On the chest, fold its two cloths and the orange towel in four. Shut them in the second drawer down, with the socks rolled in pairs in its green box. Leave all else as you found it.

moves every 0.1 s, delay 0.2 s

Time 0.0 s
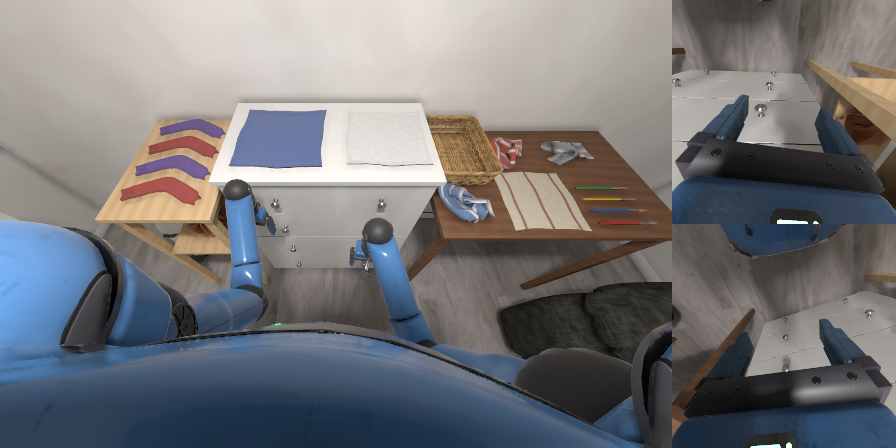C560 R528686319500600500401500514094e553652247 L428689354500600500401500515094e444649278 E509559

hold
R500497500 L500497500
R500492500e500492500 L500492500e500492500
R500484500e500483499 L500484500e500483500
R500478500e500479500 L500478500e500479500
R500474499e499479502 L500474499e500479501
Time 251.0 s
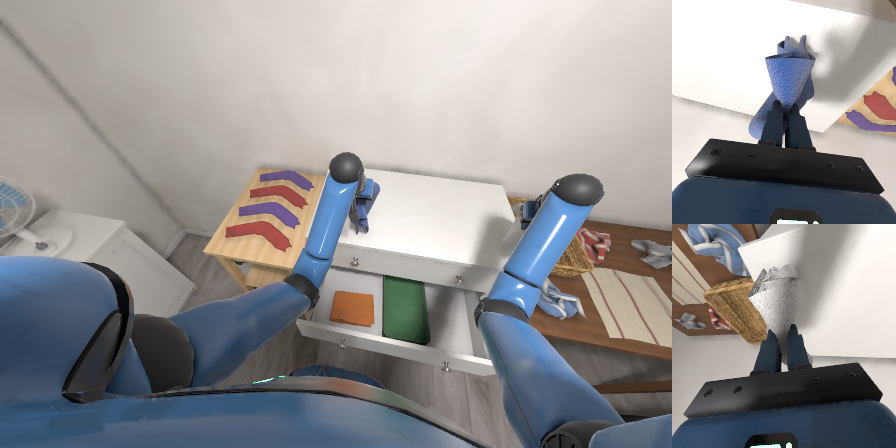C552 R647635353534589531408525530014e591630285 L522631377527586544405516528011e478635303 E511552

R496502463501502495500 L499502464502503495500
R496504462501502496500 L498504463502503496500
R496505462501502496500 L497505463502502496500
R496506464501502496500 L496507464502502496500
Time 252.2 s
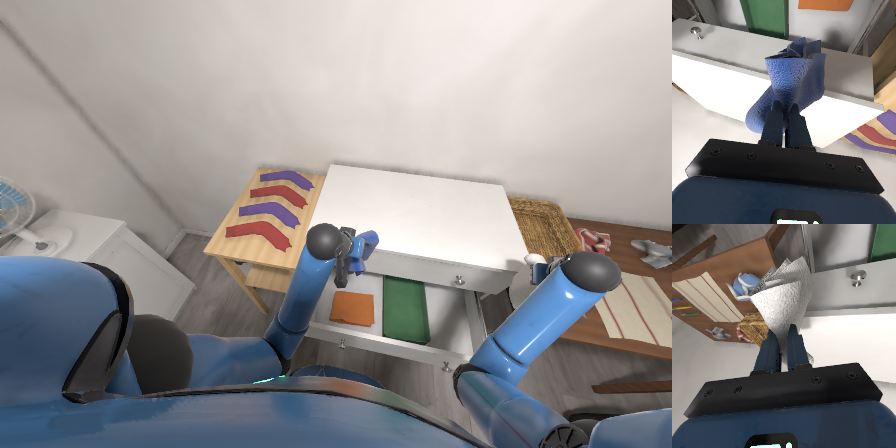C552 R643649315540587529410531532014e577650254 L515646339534583543408521532011e461653268 E511552

R497534493494498507500 L485537498494496507500
R498534495495497507500 L486535500495496508500
R500533498496498507500 L486534501495497508500
R500531499496498508500 L487532502494497507500
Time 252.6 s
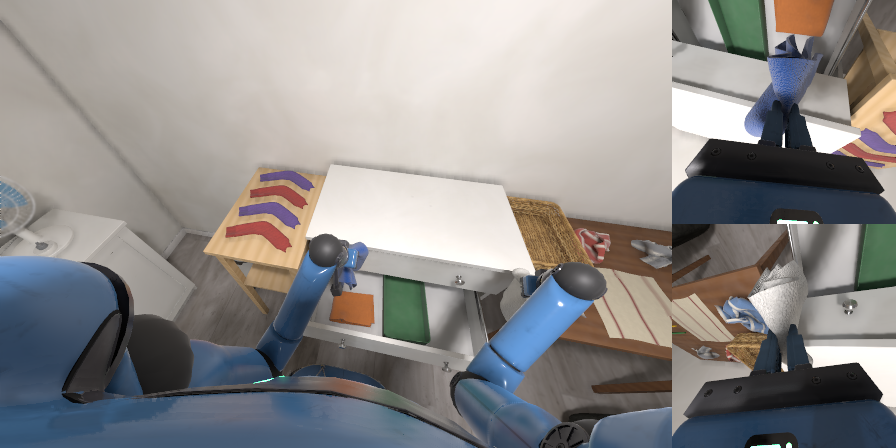C552 R642662312532592523407525527014e576651252 L510661339524589538405515526011e458654264 E511552

R499530499496498508500 L487531503494498506500
R499531498497498508500 L487531502494498506500
R499531498497499508500 L486531502494498507500
R498529499497499508500 L486529503495498507500
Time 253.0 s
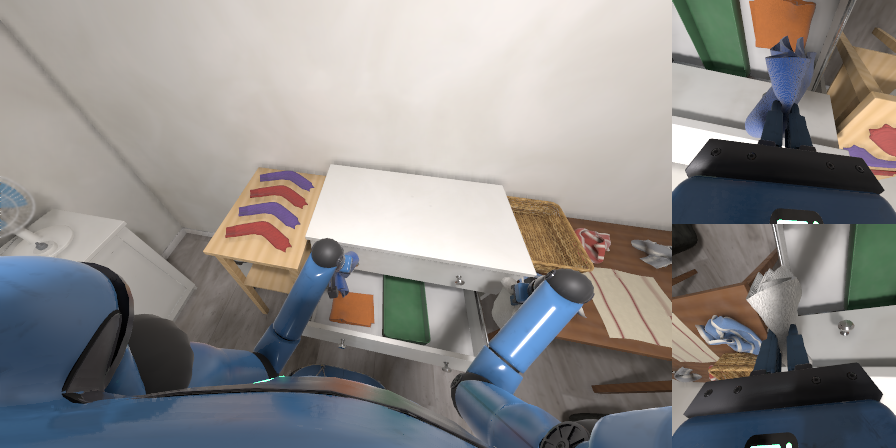C552 R642678311519597518404514523014e576651251 L503677339513595529403507522011e456654261 E511552

R499524500497498507500 L488523502496498505500
R499517501498499505500 L491516501497499504500
R499508500 L495508501
R500502499 L499502500
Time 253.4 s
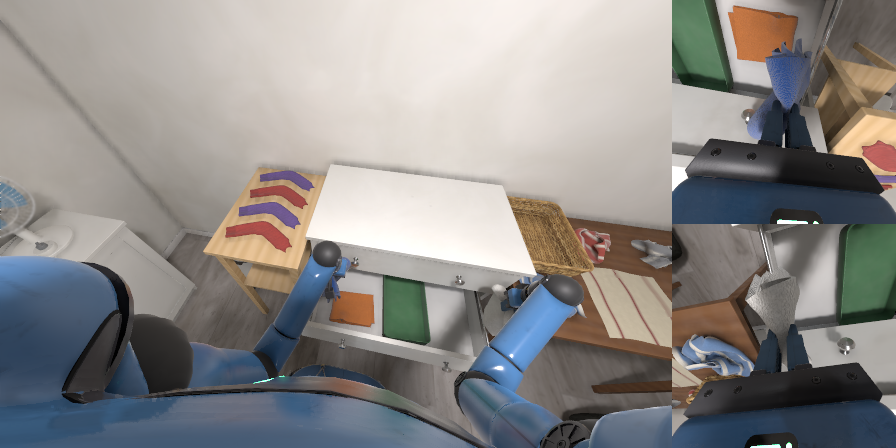C552 R641689311510599514402507521014e577650251 L498687340506597523402501520011e455654262 E511552

L500500499500499501500
R500499500500499501500
hold
R500500500500500501500
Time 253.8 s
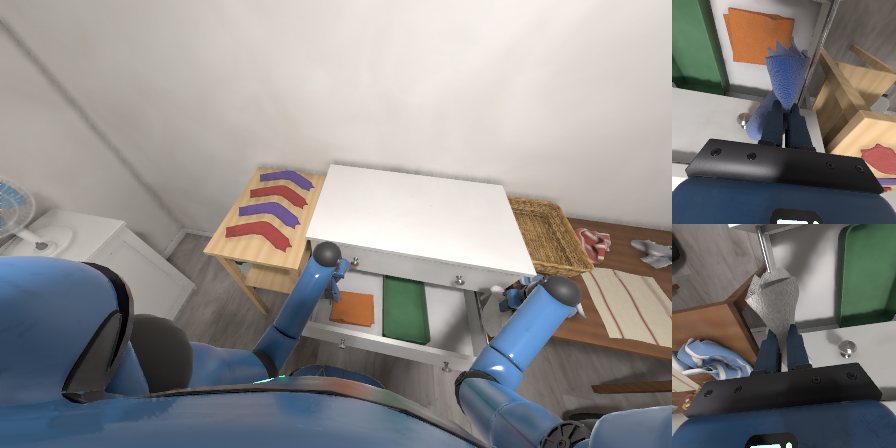C552 R641690311509599514402506521014e578650252 L498689341504597522402500520011e456654262 E511552

hold
hold
R499504500e500505500 L499504500e500505500
R499511500e500512500 L499511500e500512500
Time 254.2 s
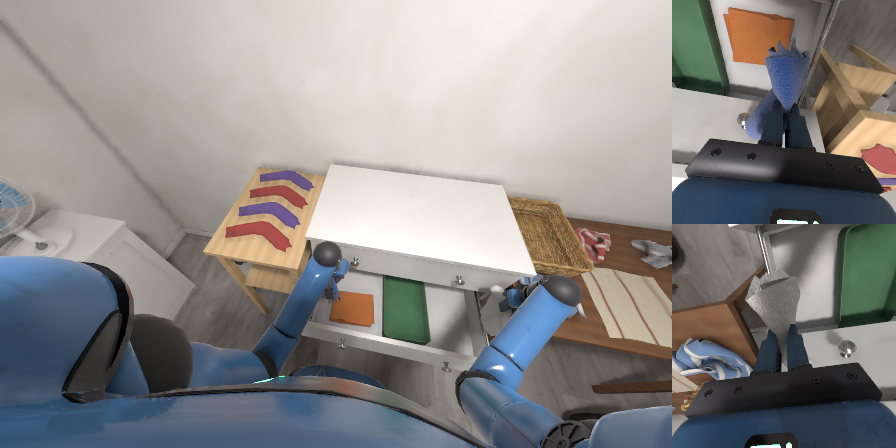C552 R641690311508599514402505520014e578650252 L498689340504598522402500520011e456654262 E511552

R500518500e500518500 L500518500e500518500
R500523500e500520499 L500523500e500520499
R500525500e499521499 L500525500e499520499
R500523500e500520499 L500523500e500520499
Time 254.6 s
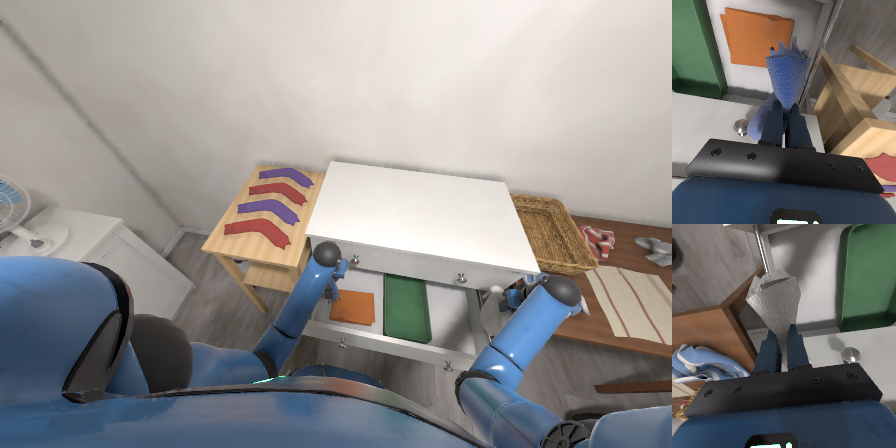C552 R641690311508599514402505520014e578649252 L498689341504597522402500520011e456653262 E511552

R500519499e500520500 L500519500e500520500
R499518499e500520500 L500518499e500520500
R499518500e500520500 L500518500e500520500
R500520500e500520500 L499519500e500520500
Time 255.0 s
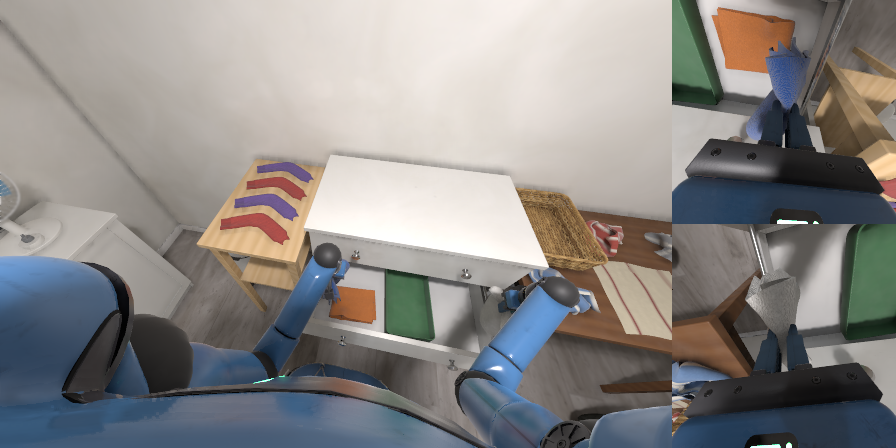C552 R641692311508599514402505520014e578649252 L498691341504597522402500520011e455653262 E511552

R500520500e501520500 L499519500e500520500
R500517500e501520500 L500517500e500520501
R500511500e501518501 L500512500e501519502
hold
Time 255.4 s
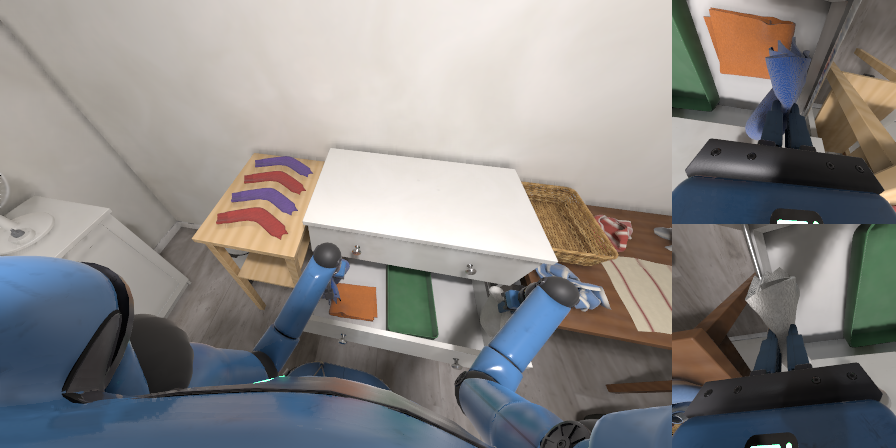C552 R641691311508599514402505520014e578650252 L498690341504597522402500520011e455654262 E511552

hold
R500500500
hold
hold
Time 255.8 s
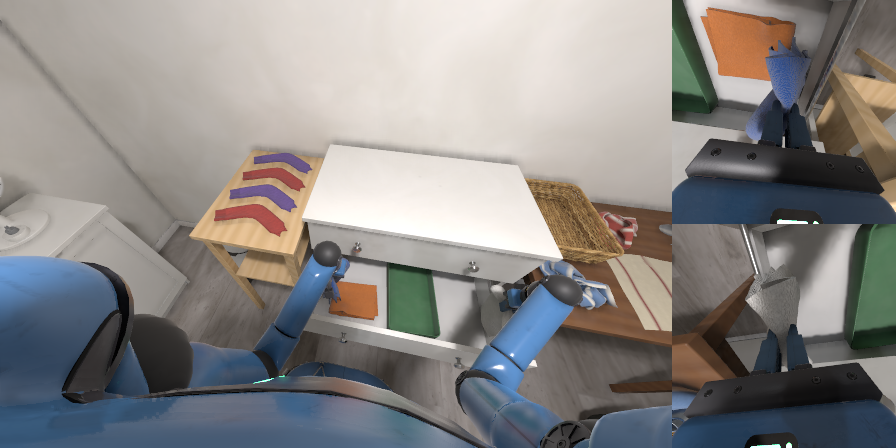C552 R641690311508599514402505520014e578650252 L498689341504597522402500520011e456654262 E511552

hold
hold
hold
hold
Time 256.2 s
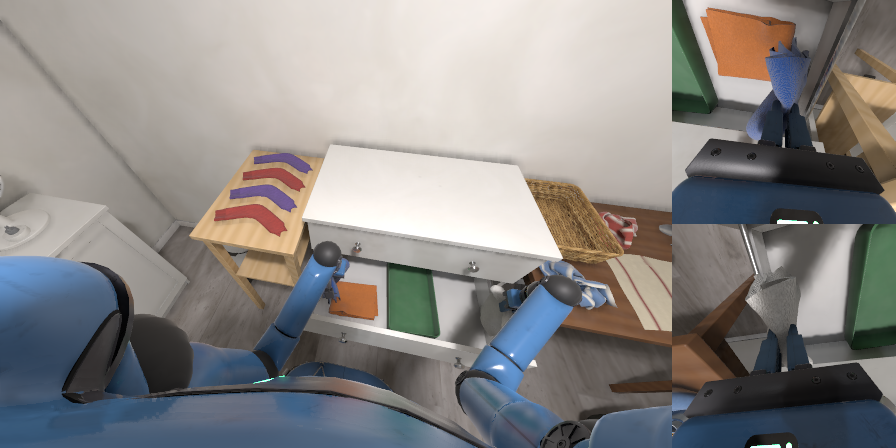C552 R641690311508599514402505520014e578650252 L498689341504597522402500520011e456654262 E511552

hold
hold
hold
hold
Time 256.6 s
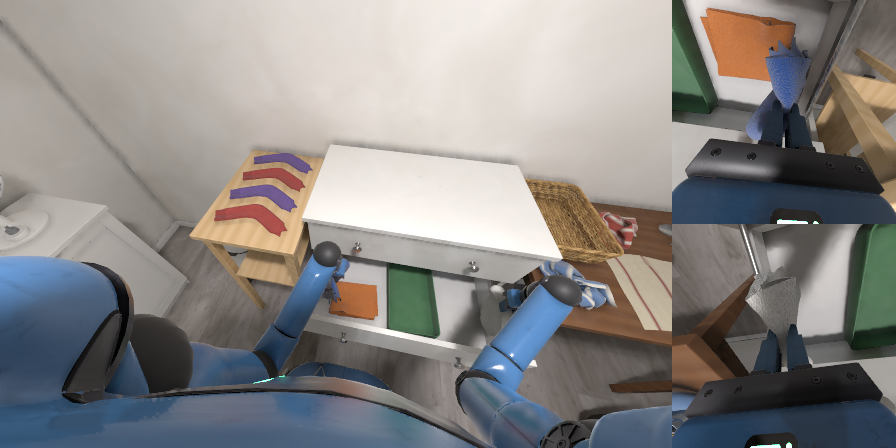C552 R641690311508599514402505520014e578650252 L498689341504597522402500520011e456654262 E511552

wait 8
R495503501 L498503500500499502500
R490507502 L496507500499499503500
R489512502499500499500 L495509500497499503500
R491517502 L494510500496499504500
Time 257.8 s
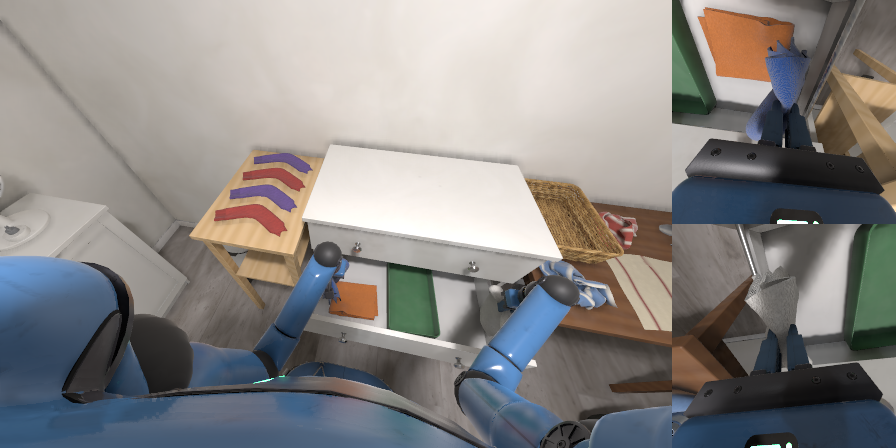C552 R639692312508599513402505521014e577651251 L497691341502598521402498519011e456654262 E511552

R496521502498500497500 L495511501497499504500
R501523500497500495500 L497510501498499504500
R507520499497501493500 L499508500498500504500
R513516498498501492500 L501508499498500504500
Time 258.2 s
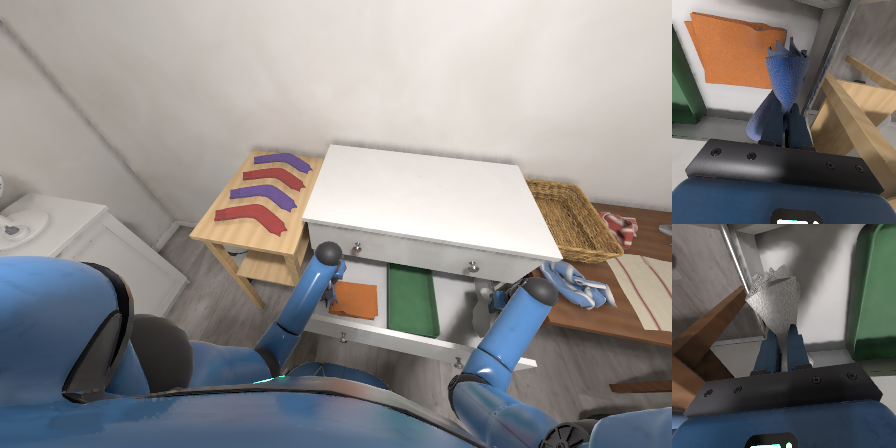C552 R637701312513599510403511520014e574652250 L495695341497599516402494518011e457654264 E511552

R514512498498501492500 L505509499499499503500
R513510498497501493500 L509510498499499503500
R505510500498500495500 L514511497499500503500
R496512501499500497500 L518512496499500502500
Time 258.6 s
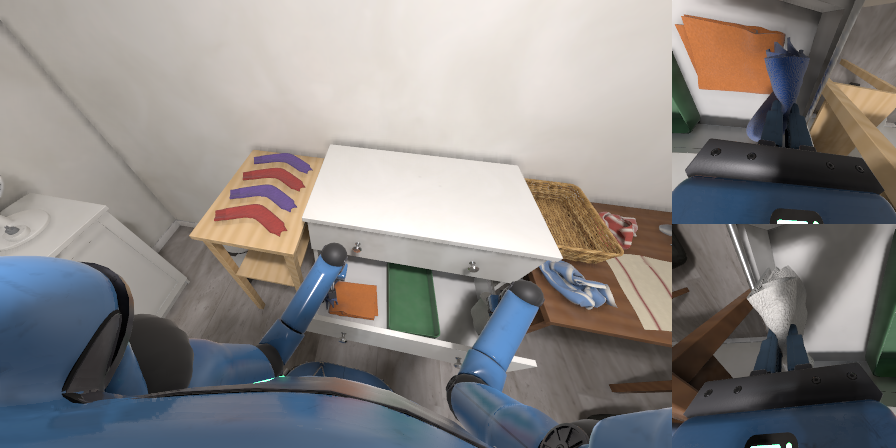C552 R643707312524597506405522521014e574652251 L497700340493599514402490518011e459654266 E511552

R491513501 L519512496499499502500
R489511502 L519511496500500502500
R487511502500500499500 L519512496501500502500
R487511502 L519512496
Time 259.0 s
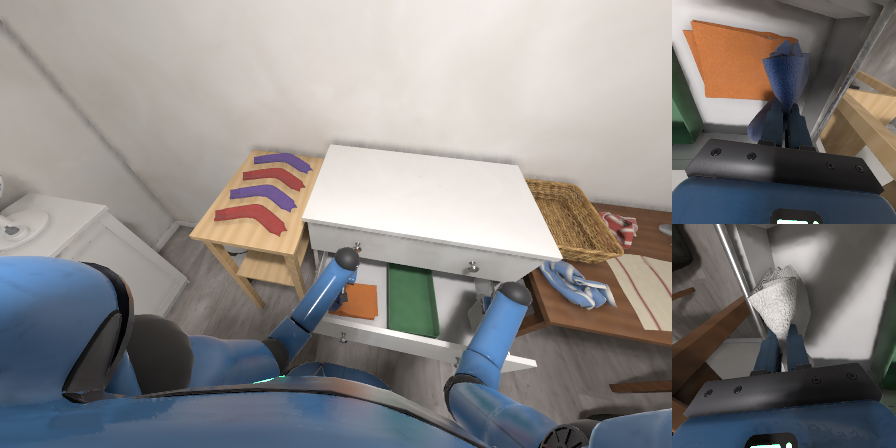C552 R641712312526596505405525521014e572652250 L504704339490599512402488518011e461653268 E511552

R488511502 L518512496500500501500
R487512503 L517513496500500502500
R487513502 L517514496
R488514502 L517514497500500502500
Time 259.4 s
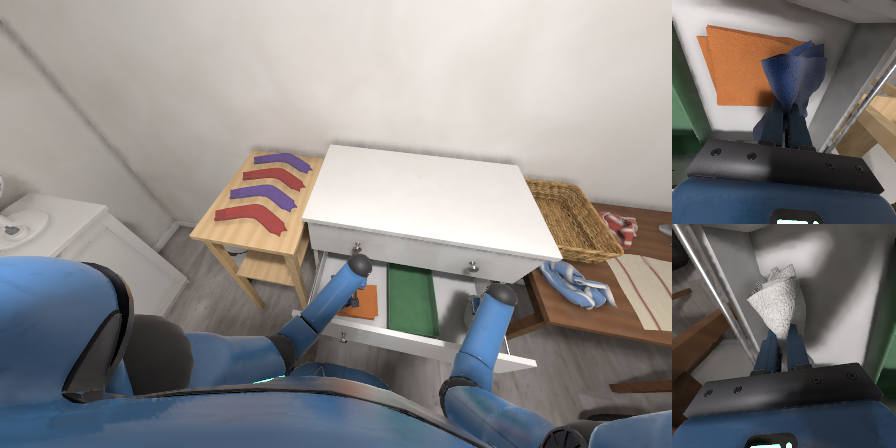C552 R635717313527596505406525521014e569653249 L513710337488598513403486518011e465652270 E511552

R489514502 L517514497
R489515502500500500500 L517514496501499501500
R489515503 L516515496501499502500
R489515502500500501500 L515516497
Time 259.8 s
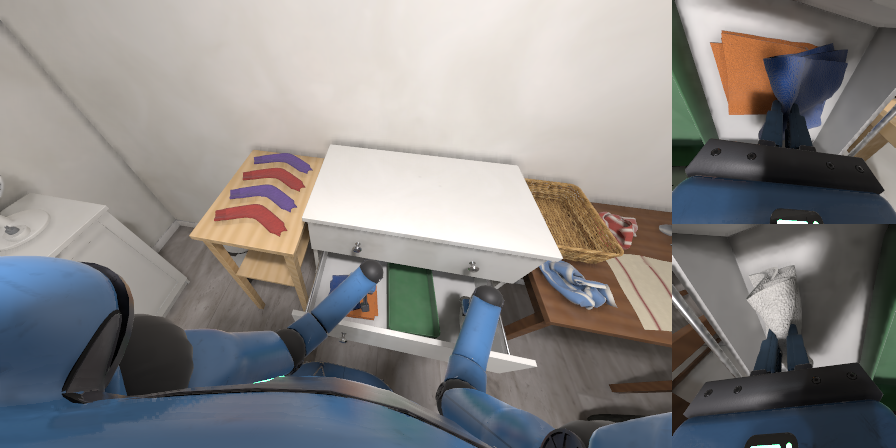C552 R629724314527596505406525521014e568653248 L520717336486598513403484518011e471651273 E511552

R490514502 L515516497500500502500
R491514502 L515516497
R491515502501500500500 L514517498501500502500
R492514501501500501500 L513517497
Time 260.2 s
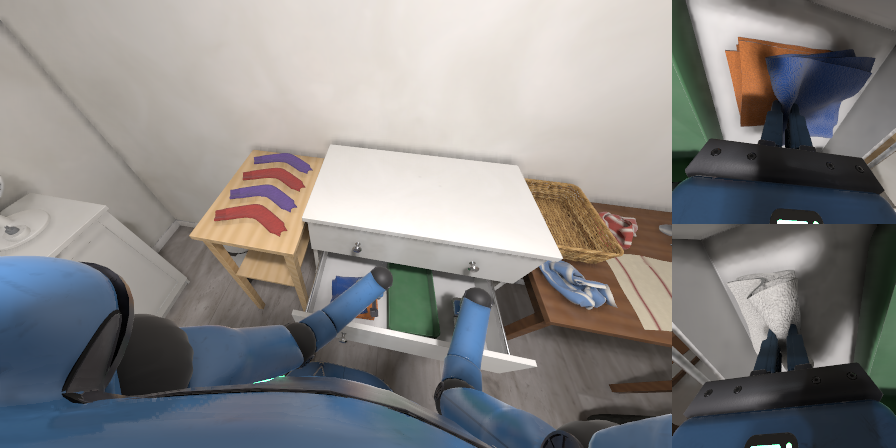C552 R625730315525597505405524521014e567653248 L528724334483598513403481517011e477648276 E511552

R493511501 L511514497
R495508501 L507509498500500501500
L503504499
L501501500
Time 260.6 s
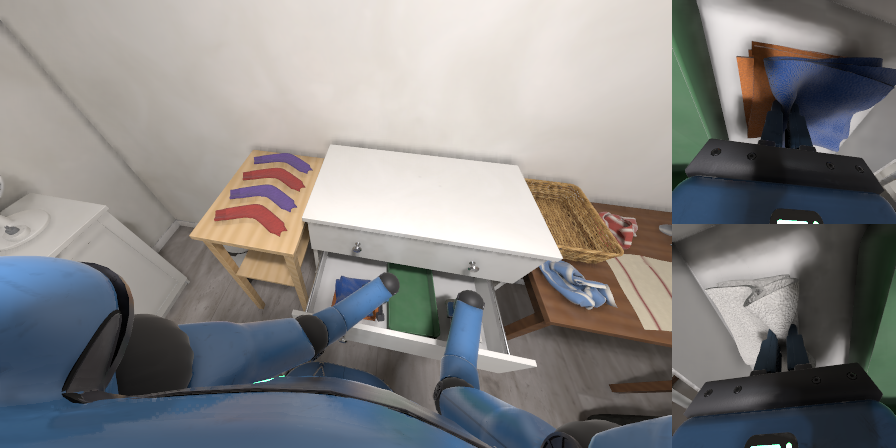C552 R621736316524597506405522521014e567653249 L533731333482597514404479517011e484645280 E511552

hold
R500501500
L500500500
R498502501500500501500 L502503500500500500500
R495504501500499502500 L504504500500500499500
R494504501500499503500 L503503499500500498500
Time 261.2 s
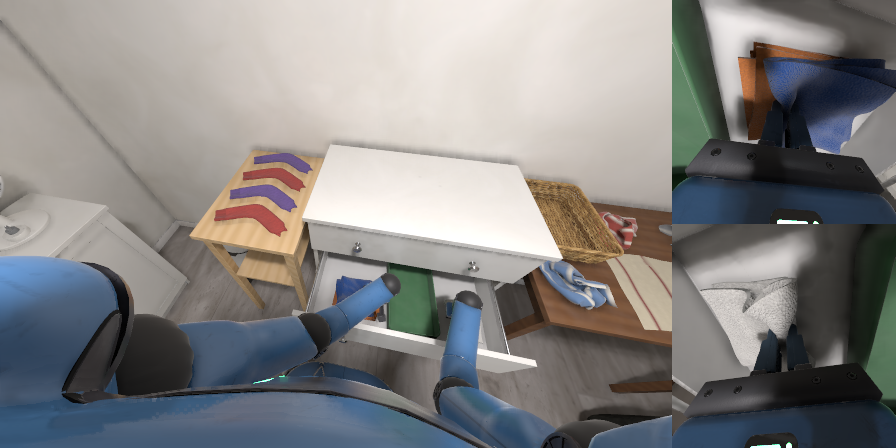C552 R621737316524597506405522521014e567653249 L533732333481597514404479517011e486644281 E511552

R494503501501500505512 L502502499500501497514
R495502501501500507500 L503502499499501496500
R496502500501499507526 L504501499499500496529
R495502500501499508500 L504500500499500496500
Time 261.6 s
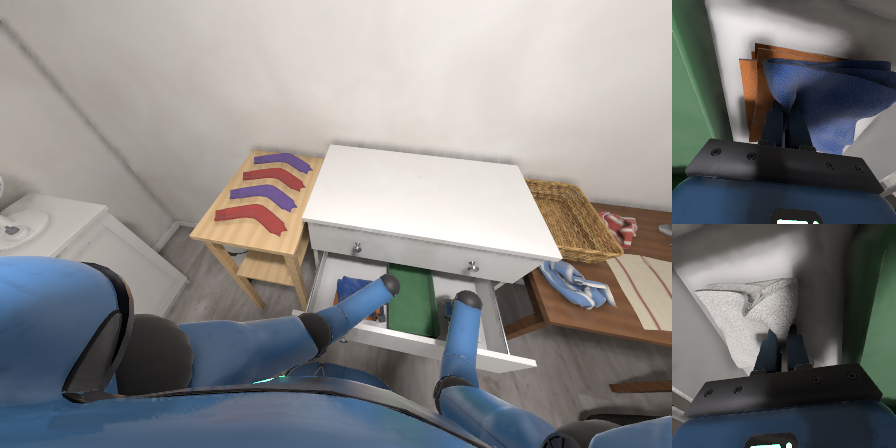C552 R619737317520598507404518521014e567653249 L535733333485598514403482518011e486644281 E511552

R496500500501499507518 L506500499499500496514
R497498500501499506500 L507499498499501496500
R498496500501499505500 L506497499499501495505
R499492500501500504500 L504494499
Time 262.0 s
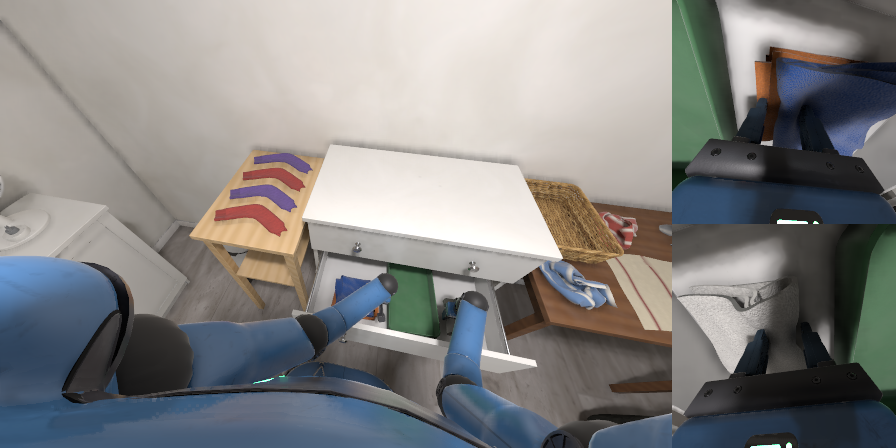C552 R617737317510599509402508520048e568652250 L537733333491599513402489518052e484644280 E511552

R500486500501500503503 L502491499500500497500
R500477500501500502500 L502482500501500497500
R500470500502500502500 L499473500501500498500
R499471500502500501500 L496472501502500498500
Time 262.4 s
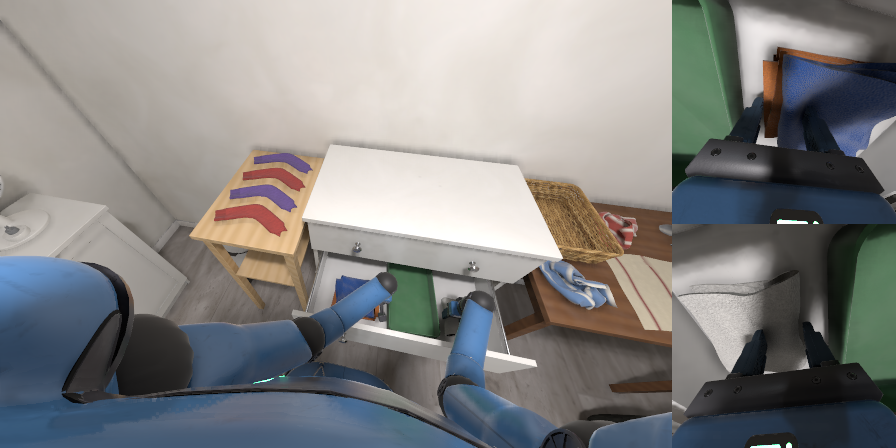C552 R617732317503599510402501520052e568653248 L539730332497599512402495519057e480647277 E511552

R499473500502500500500 L492474501502500498496
R496467501503500500500 L488468502503501498500
R493460501505500499500 L483461504504501498493
R490458502505500499500 L479459504504500498500
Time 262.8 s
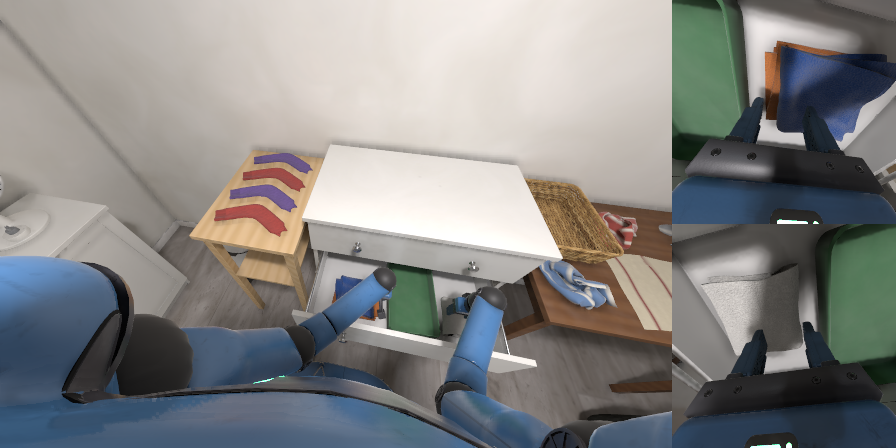C552 R616721317502599513402500520052e567653246 L537719333500599515402497519057e476649274 E511552

R487460502505500499497 L477461505505500498500
R483462504506500499500 L474464506506500498500
R478464505506500499496 L470465506506500499500
R473465506506500499500 L466467507507500499500
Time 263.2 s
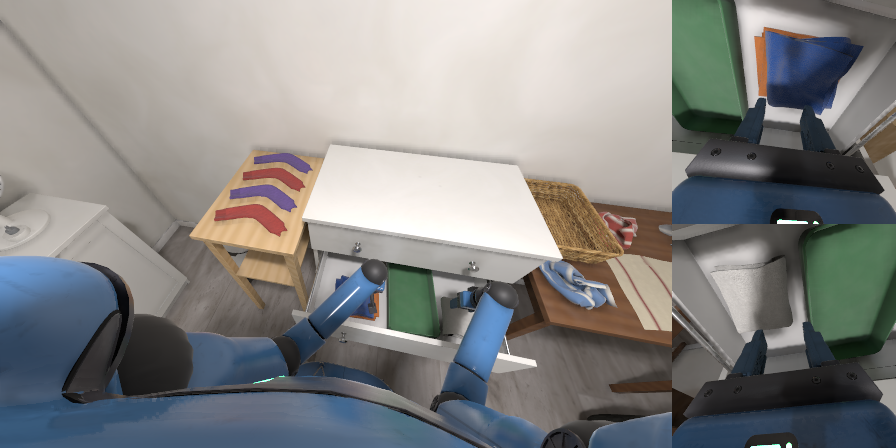C552 R612703318504598521402500520052e563654242 L529701334504598521402500520050e467652269 E511552

R468466508507500499500 L464468508507500499497
R464467508507499499500 L463469509507500499500
R463468509507499499500 L463470509507499500500
R464469510508500499500 L464471509508499500500
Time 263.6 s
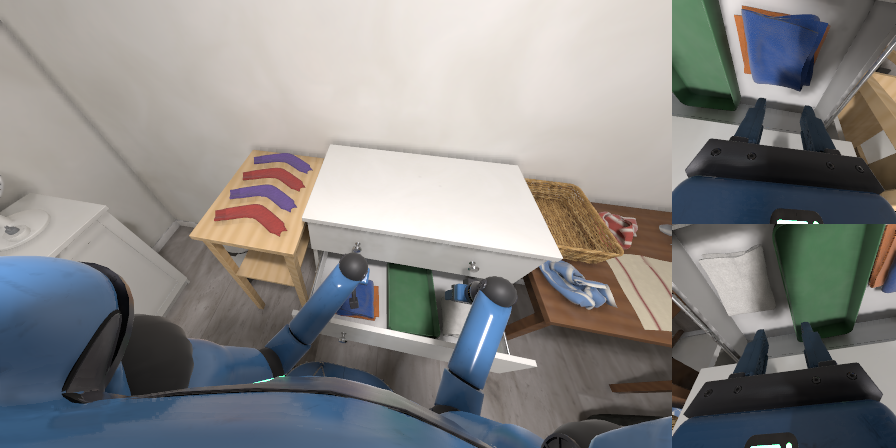C552 R598685321506595532402500520048e558655235 L512684338507594532402501520050e457654261 E511552

R465470510508500499497 L466471510508500499500
R464471510508500499500 L468471510508500499500
R463472511509500499500 L469472510509500499500
R463473512509500499500 L470473510510500498500
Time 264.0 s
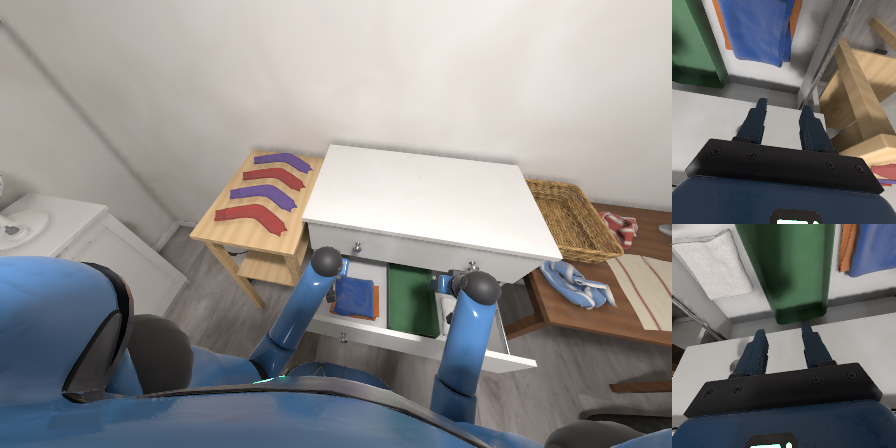C552 R582671325509590543402500519048e556655232 L497671342509590543402500520047e452655256 E511552

R464474511509500499500 L472474510509499498500
R470479510508499499500 L477479508507499499497
R478486507506499499500 L484486506506500500500
R489493504 L492493504503500500497
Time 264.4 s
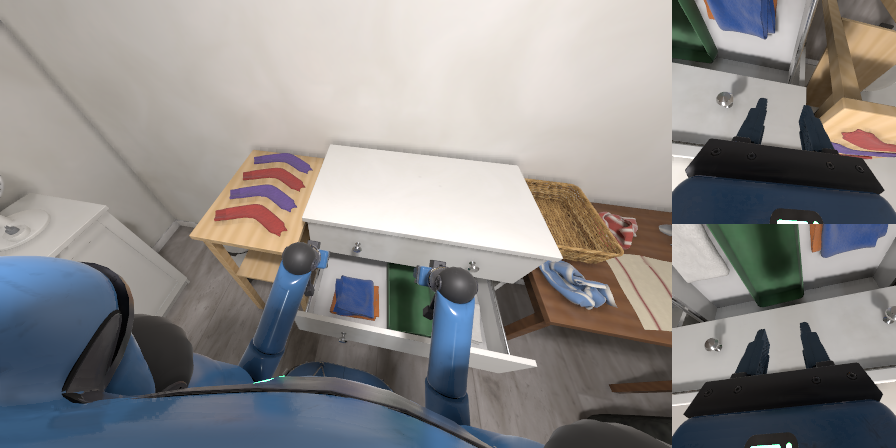C552 R566659330511583554402500520045e556655232 L484659346511583555402500520047e450655253 E511552

R497498501
hold
hold
hold
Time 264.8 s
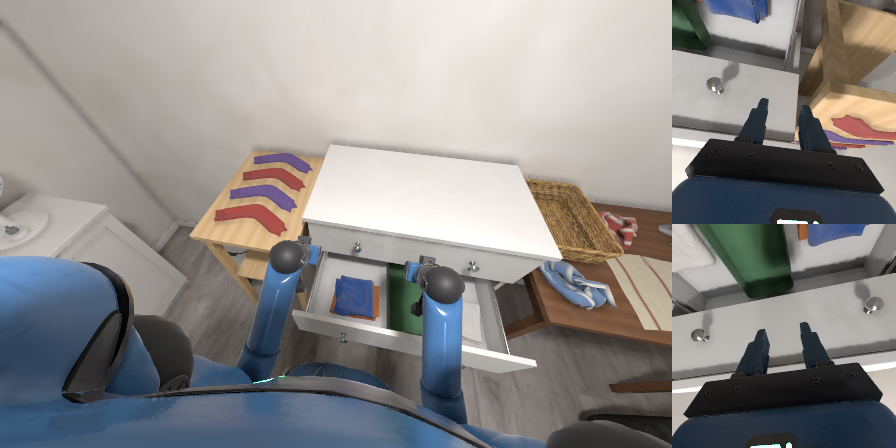C552 R562657331511581558402500519045e556655232 L481657347512581558402500520044e450655252 E511552

hold
R500498500 L500497499
R500492500e500493500 L500492500e500493500
R500484500e500484500 L500484500e500484499
R500478500e500479501 L500478500e500479500
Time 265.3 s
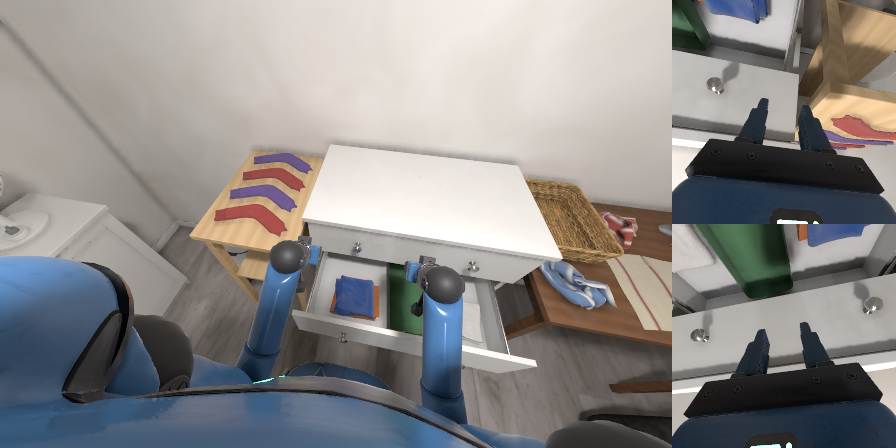C552 R562656331511581558402500519045e556655232 L481656347511581558402500519044e450655252 E511552

R500474500e500479504 L500474499e501479503
R500475500e500480503 L500475500e501480502
R500479500e500480500 L500478501e500480501
R500481500e500480499 L500481500e500480499
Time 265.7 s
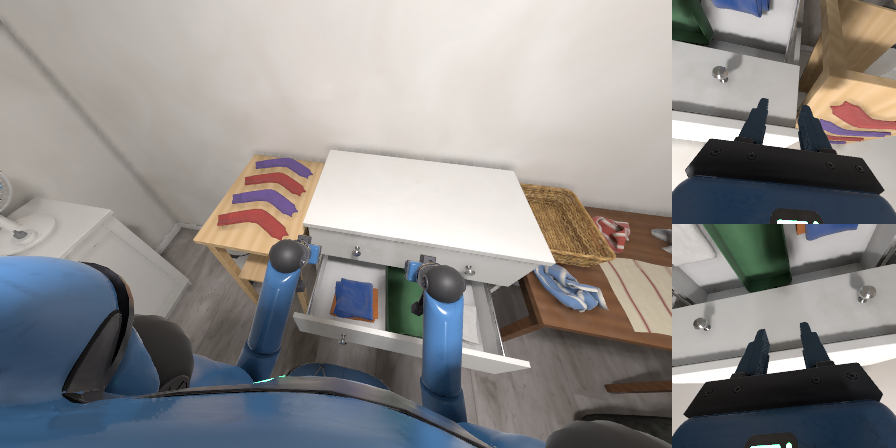C552 R562655331511581558402500519045e556655233 L481655347511581558402500519044e450655253 E511552

R500480500e500480499 L500480500e500480499
R500481499e500480498 L500481500e499480498
R500486499e500480495 L500486500e498480495
hold
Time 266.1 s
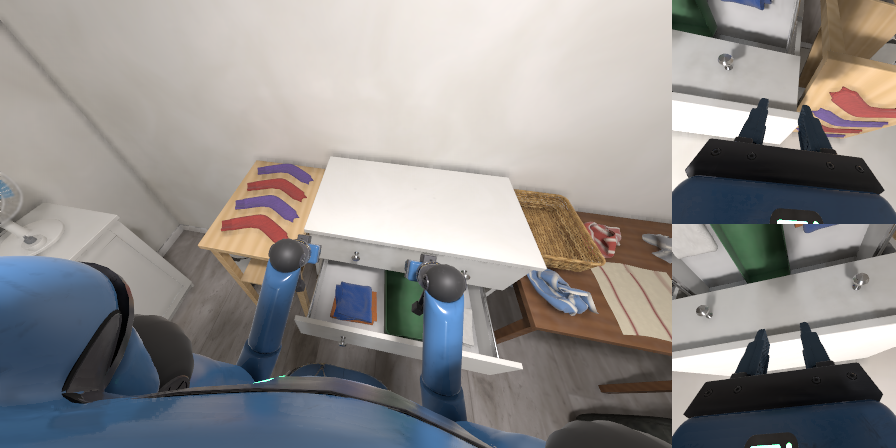C552 R562655331511581558402500519045e556655233 L481655347511581558402500520044e450655253 E511552

hold
hold
hold
hold
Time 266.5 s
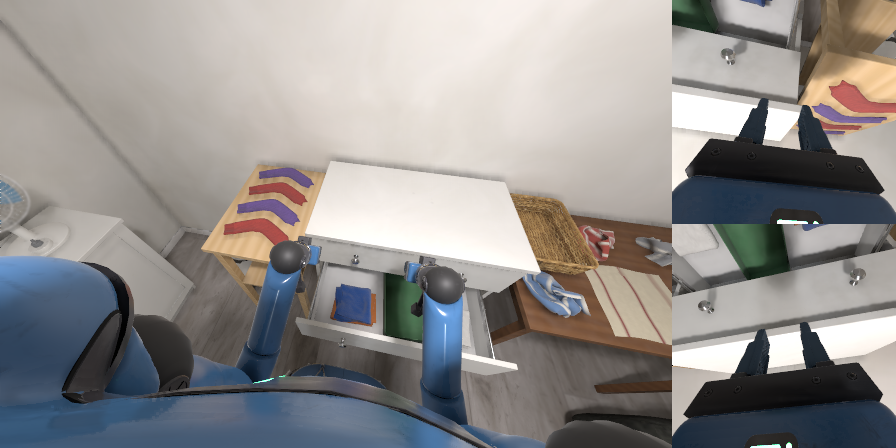C552 R562657331511581557402500519045e556655232 L481657347511581558402500519044e450655252 E511552

B500501500
B500505500
B501513500
B501522500
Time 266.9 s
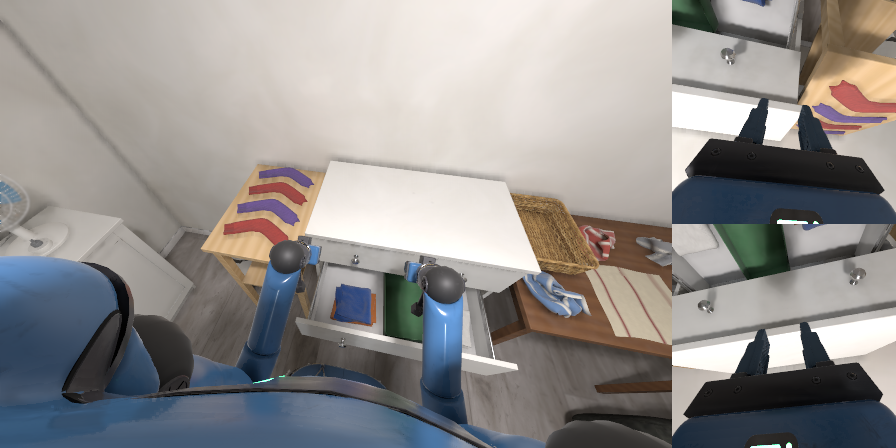C552 R562657331511581557402500519045e556655232 L481657347511581558402500520044e450655252 E511552

B501531500
B502539501
B502545501
B502550500
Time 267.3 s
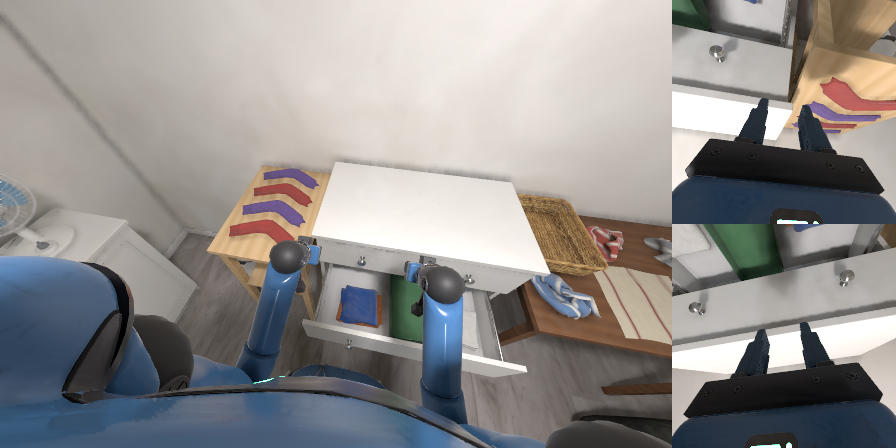C552 R561657331511581558402499519045e555655232 L480656347511581558402499519044e449655252 E511552

B502554500
B503557500
B503558500
B503557500
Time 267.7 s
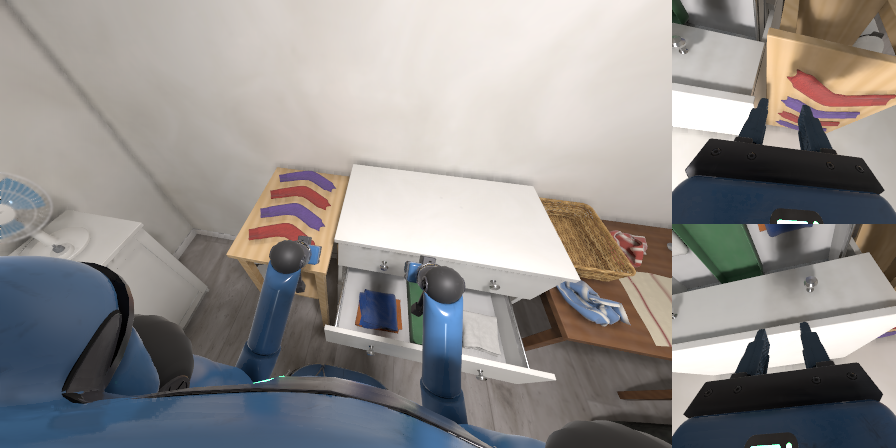C552 R562657331511581558402499519045e553655233 L480656347511581558402500519044e446655253 E511552

B502555501
B502552501
B502547500
B502540500
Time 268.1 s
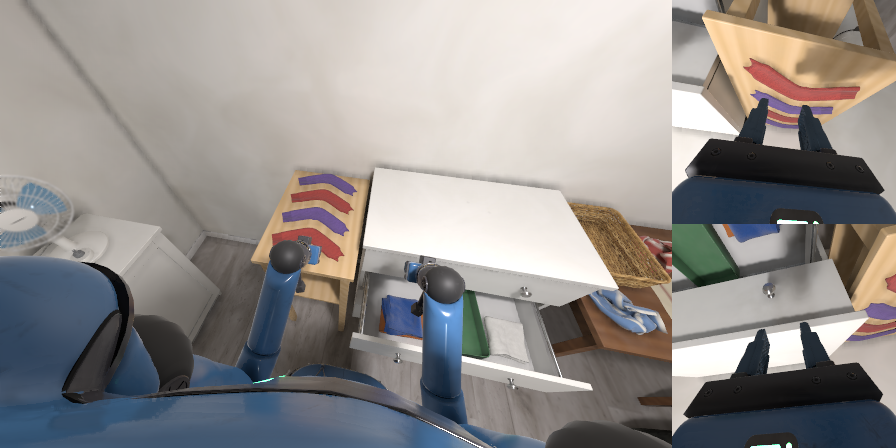C552 R562657331511581557402500519045e554655232 L481657347512581558402500520044e448655253 E511552

B502533500
R502500500 B501525500
B501516500
B500508500
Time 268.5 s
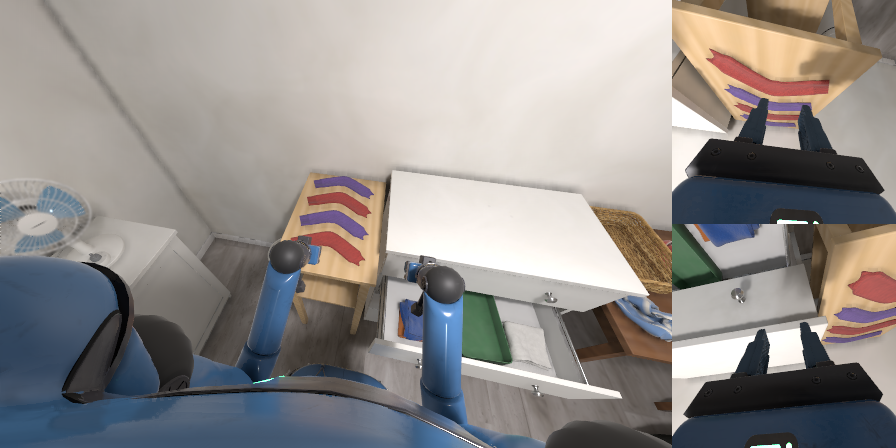C552 R562656331511581557402500519045e557655232 L481657347512581558402500520044e451655252 E511552

B503505500
B510509500
B519517500
B525524500
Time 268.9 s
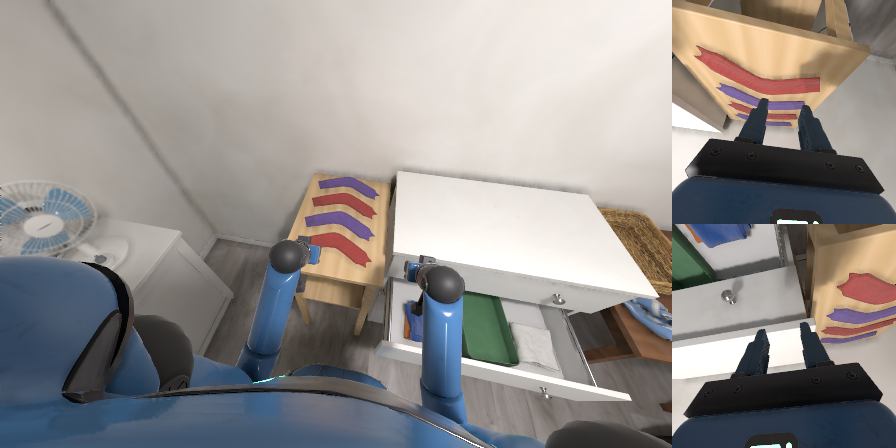C552 R562656331511581558402500519045e557655232 L481656347511581558402500520044e450655253 E511552

B530529501
B534532501
B536533500
B534532500
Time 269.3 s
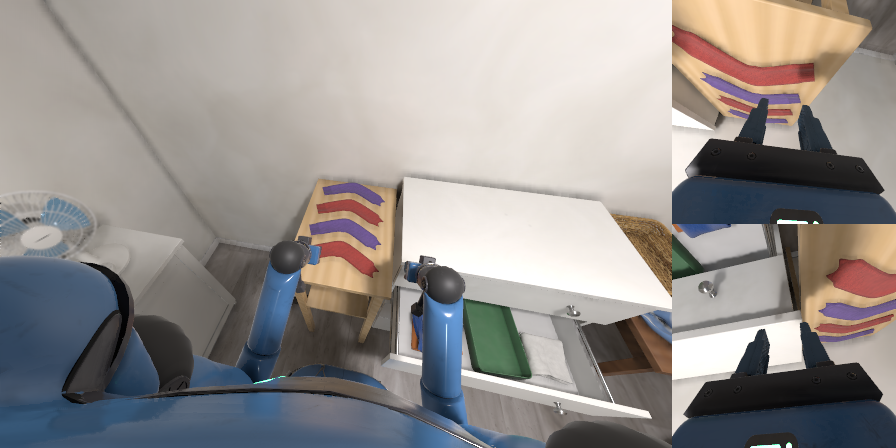C552 R562657331511581558402500519045e556655232 L481656347511581558402500519044e450655252 E511552

B531530500
B527525500
B521519500
B513512500
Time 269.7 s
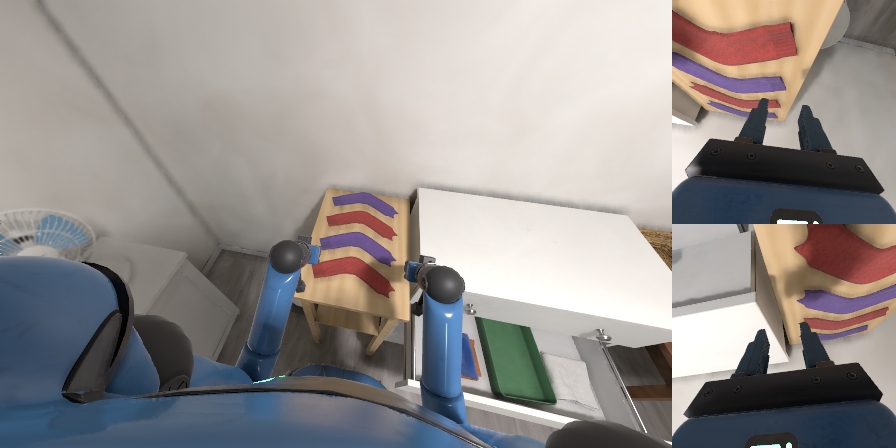C552 R562657331511581557402500519045e556655231 L481657347511581557402500520044e450655252 E511552

B505505500
hold
hold
hold
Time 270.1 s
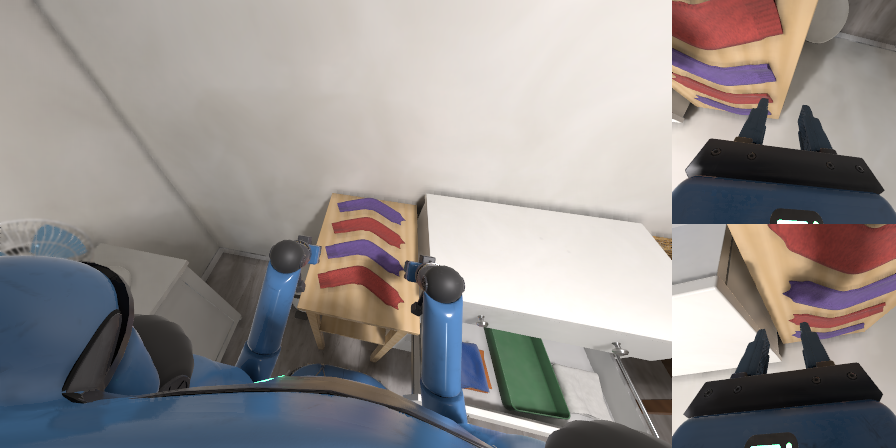C552 R562657331511581557402500519045e557655231 L481657346512581557402500520044e451655251 E511552

hold
L499501502500500500500
hold
hold
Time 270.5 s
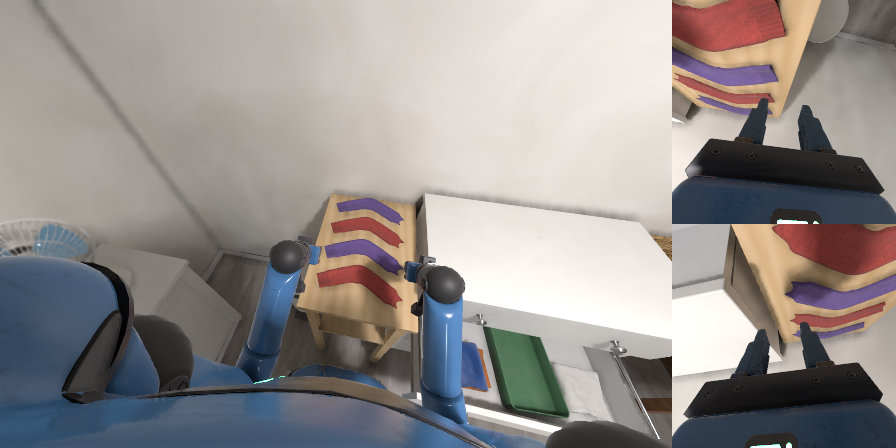C552 R562656331511581558402500519045e556655232 L481656347511581558402500519044e450655252 E511552

hold
hold
R499500509499502500500 L505500509499499500500
R497501520497504501500 L511501519497497500500
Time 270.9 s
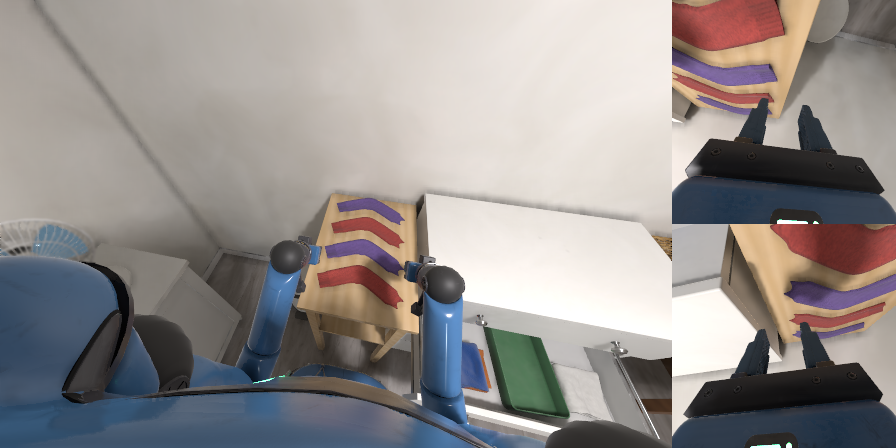C552 R562656331511581558402500519045e556655232 L481656347511581558402500520044e450655252 E511552

R496502531495506502500 L517503530495495500500
R496503538494508502500 L522505537494494501500
R496503539494509502500 L523506537494493501500
R496503537495509502500 L522507535494493500500
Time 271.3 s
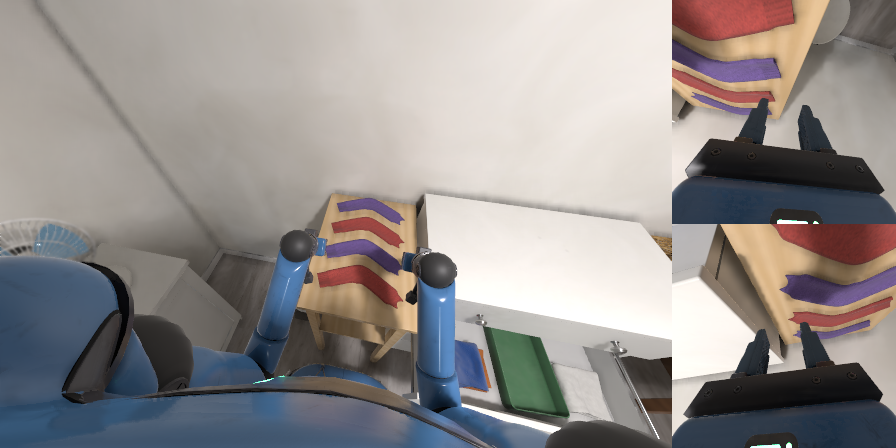C552 R561657339513584553403499525045e556654243 L485657355509583555401500515044e455654263 E511552

R496504535495509502500 L520507533494493500500
R496505533494509502500 L519508532494494500500
R497508533495508502500 L518511532494494500500
R497512534496507502500 L518514532494494500500
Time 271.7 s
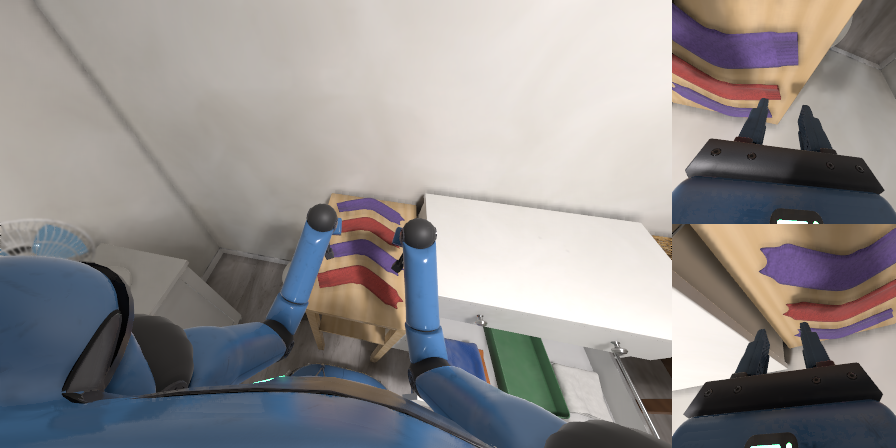C552 R559659356517588543408499538045e554650263 L495660371502588547400500504044e464650281 E511552

R497521534496507502500 L518520532495495500500
R498530532496506503500 L516526530496496499500
R499536526497505503500 L513530524496496499500
R500537518498505502500 L509532518497496499500
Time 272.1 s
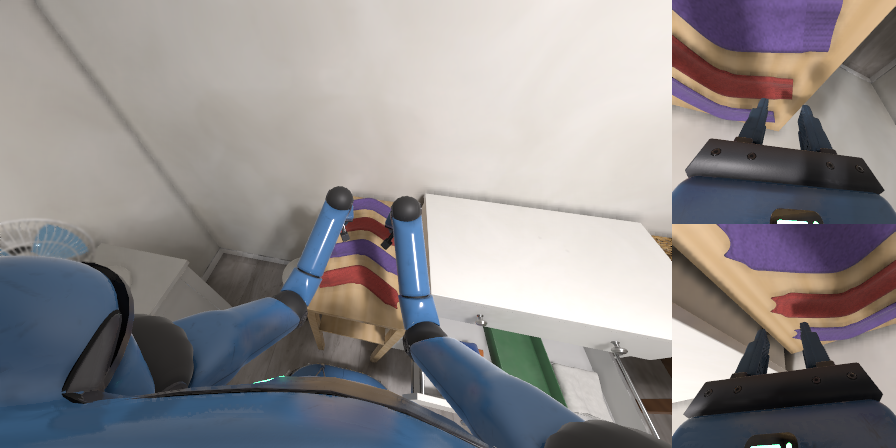C552 R558665371519592534413500549045e552643278 L503667385498592538400499495044e471642296 E511552

R500532510499503501500 L504529511
R500523504 L500523505
R500512501 L499513501
hold
